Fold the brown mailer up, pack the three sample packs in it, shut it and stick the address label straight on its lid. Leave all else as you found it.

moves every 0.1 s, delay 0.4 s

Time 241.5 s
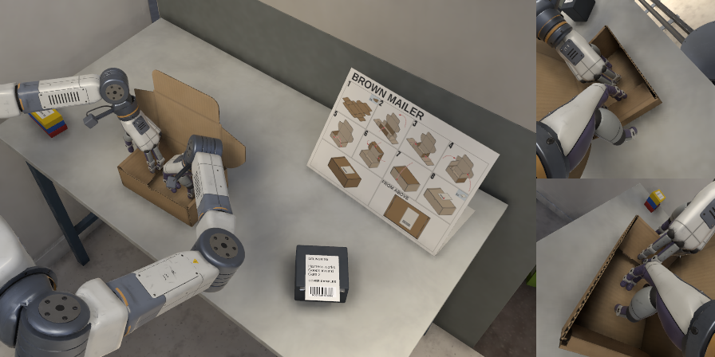C552 R443801474508600494419510558036t515521625i524572626m506572626r490540566l479539559e473739387 L413790495476596517421471554068t515481624i524400625m506397625r490460565l478461559e330731481

L502504503501501503500
Ri501520502 L502507504501501502500t500498500i500505500m500501500
L501509504i500505500m500501500
L501512503m500501500
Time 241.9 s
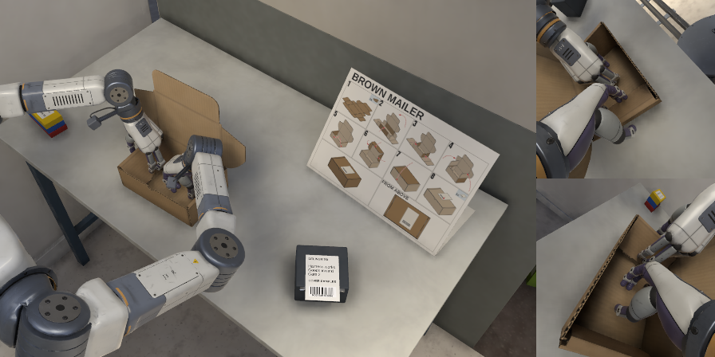C552 R443801474508599494419510558037t515521625i524572625m506573625r490540566l479539559e473739387 L413791495472594520423465554060t515478624i524404626m506402625r490459563l479460557e332731482

L501513503t500498500i499504500m500502500
L501513503t500498500i499504500m500503500
L501512504t500498500
Rm500500501 L501511504t500497500i500503500m500502500
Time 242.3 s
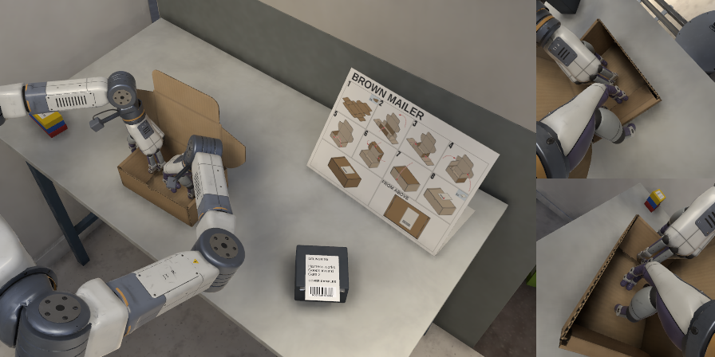C552 R443801474508599494419510558037t515521625i524572625m506573625r490540566l479539559e473739387 L413792495470593523425463554054t515475623i524408625m506404625r490459563l479460557e334731481

L501509503i500503500m500502500
L501506503t500497500i500503500m500502500
Li500503501m500503500
Lt500497499i500503500m500503500
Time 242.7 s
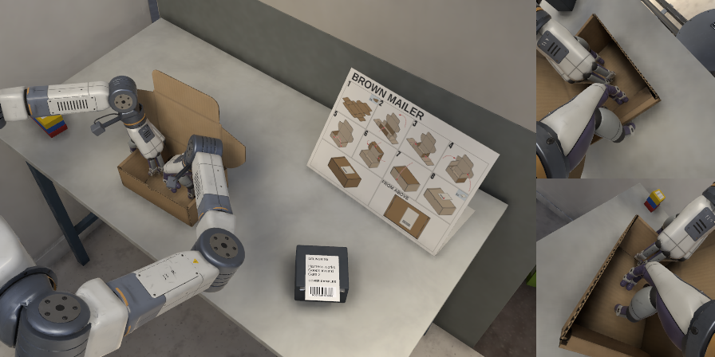C552 R443801474508600494419510558037t515521625i524572625m506573625r490540566l479539559e473739387 L413795495470593523425463554049t515473623i523411625m506407625r490459563l479460557e334733481

Lt501495499i500504500m500503500l500500499
Lt501494499i500504500m500503500r500500499
Lt501494499i500505500m500503500
Lt500493499i500506500m500504500l500500499
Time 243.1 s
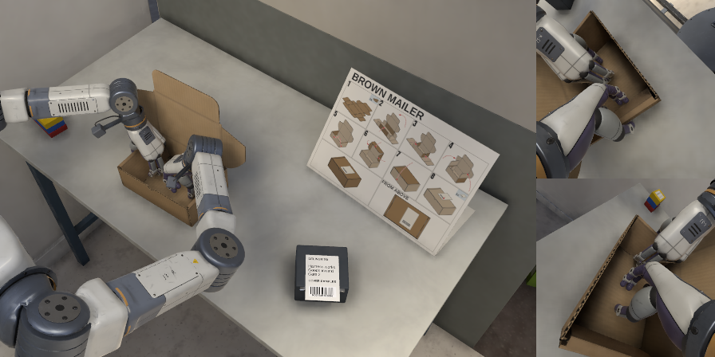C552 R443801474508600494419510558036t515521625i524572625m506572626r490540566l479539559e473739387 L413797495470593523425463554045t515471624i523414625m506409625r490459563l479460557e335733481

Rm500501500 L500503504t500492498i500507500r500500499
Lt501490497i500507499m500504499r500500498
Ri501521501 Lt501489497i500507499m500504499l500499499
L500503504t501488497i499508499m500504499
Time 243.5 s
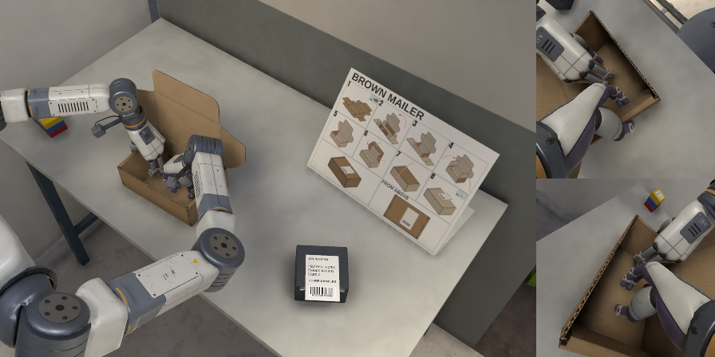C552 R443801474508599494419510558036t515521625i524572625m506572626r490540566l479539559e473739387 L413797495470593523425463554039t515468623i523416625m506413625r490459562l479460556e335733481

Lt501487497m500504500l500499499
Lt501486496i499509500m500504500r500500499
Lt501485495i500511499m500505499r500500498l500500499
Lt502484494
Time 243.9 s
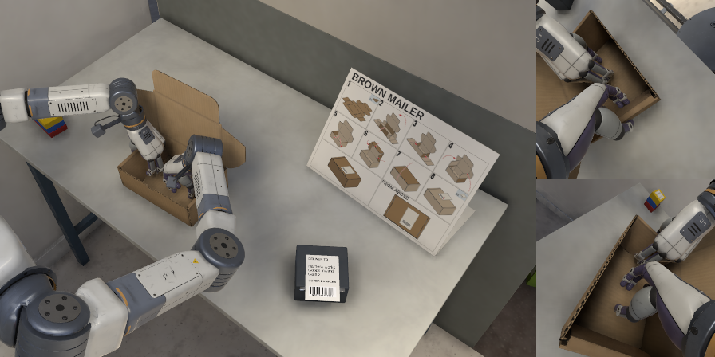C552 R443801474508600494419510558037t515521625i524572625m506573625r490540566l479539559e473739387 L413797496470593523425462555033t515466623i524419625m506418624r490458561l478460555e334733481

Lt502483494i499512499m500506499
Ri500521500 Lt502482494m500506499l500500499
Lt502481493i499512498m500506499r500500499
Li499512498m500506499r500500498
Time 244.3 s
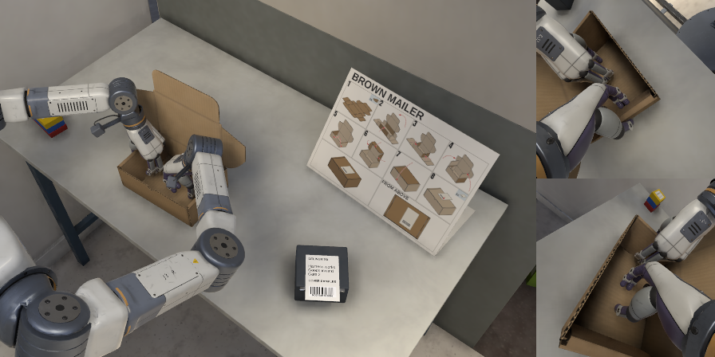C552 R443801474508600494419510558037t515521625i524572625m506573625r490540566l479539559e473739387 L413797496470593523425463555031t515465623i523419625m506419625r490458560l478459554e334733481

Ri501521501 Lt502480492i499513498m500507499l501499499
Rm500500501 Lt502479492
Lt502478491
Lt502477490i499512498r500500499l500500499
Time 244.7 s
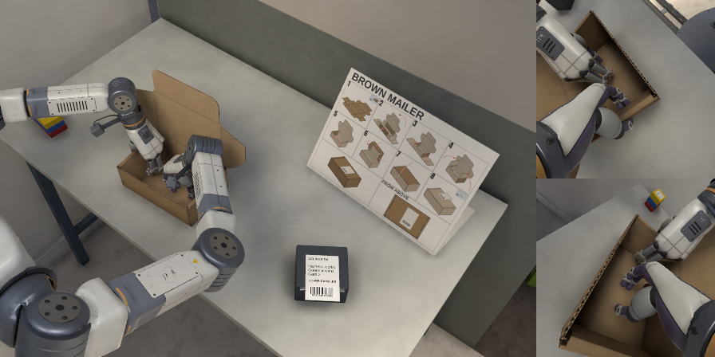C552 R443801474508599494419510558037t515521625i524572625m506573625r490540566l479539559e473739387 L413797496471593522425463555029t516464623i523420625m506420624r490457559l478459553e334733481

Ri501522502 Lt503477490m500505499
Lr500500498
Ri500521502
hold
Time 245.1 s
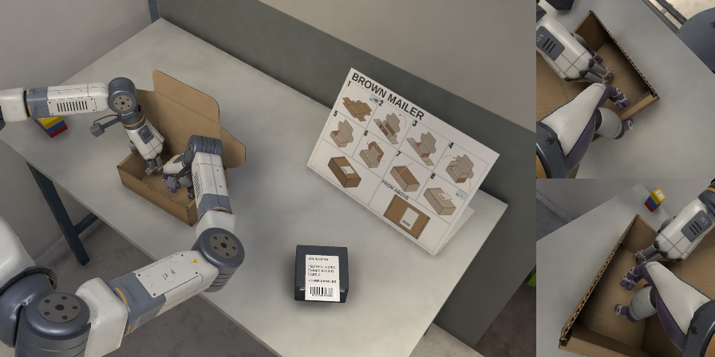C552 R443801474508599494419510558037t515521625i524572625m506572625r490540566l479539559e473739387 L413797496470593522425463555025t515463623i523423625m506423624r490457558l479458552e334733481

hold
hold
Lt502478490
Ri501522500
